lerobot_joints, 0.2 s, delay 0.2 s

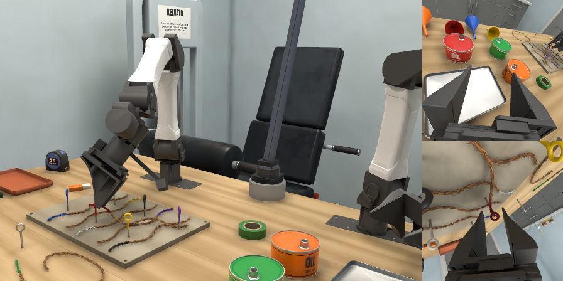R joints 24 1 123 30 122 77, 410 -204 859, 55 -33 -76, 77 55 32, 34. L joints -63 7 140 61 20 70, 296 380 920, 77 -57 -30, -55 -82 15, 75. Camera 1006 501 1208, -80 -55 -22, -57 82 1
{"right_j1.pos": 23.8, "right_j2.pos": 1.3, "right_j3.pos": 123.1, "right_j4.pos": 29.7, "right_j5.pos": 121.9, "right_j6.pos": 76.7, "right_grip.pos": 45, "left_j1.pos": -63.0, "left_j2.pos": 6.7, "left_j3.pos": 140.1, "left_j4.pos": 61.0, "left_j5.pos": 19.8, "left_j6.pos": 70.0, "left_grip.pos": 100}

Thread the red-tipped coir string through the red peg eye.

{"right_j1.pos": 14.3, "right_j2.pos": 2.1, "right_j3.pos": 119.4, "right_j4.pos": 30.9, "right_j5.pos": 105.6, "right_j6.pos": 68.4, "right_grip.pos": 45, "left_j1.pos": -63.0, "left_j2.pos": 6.7, "left_j3.pos": 140.1, "left_j4.pos": 61.0, "left_j5.pos": 19.8, "left_j6.pos": 70.0, "left_grip.pos": 100}
